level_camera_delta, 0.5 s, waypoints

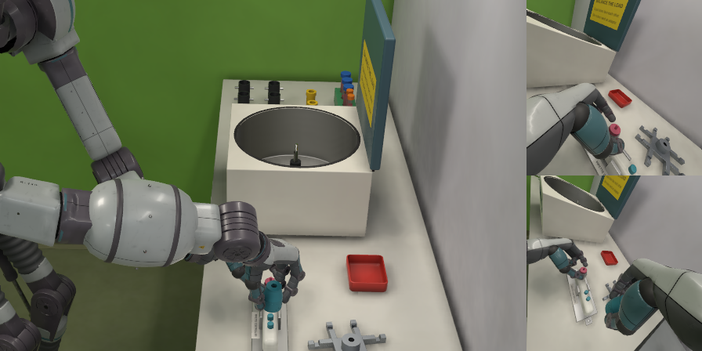R 43 1020 1197, 0 100 1, 73 0 68, 30, tips 21 29 153, 30 78 154, 6 80 155. L 40 1121 1368, 71 57 -41, -50 0 -87, 24, tips 21 -27 153, 22 -89 155, 9 -54 93. Base. Camera 1215, 1 53 85, 100 -3 0

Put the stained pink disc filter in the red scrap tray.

R500500500500500500485t499512497i499498500m501491497 L499501500500500500491t500494500i501508500m500500499 B500500500
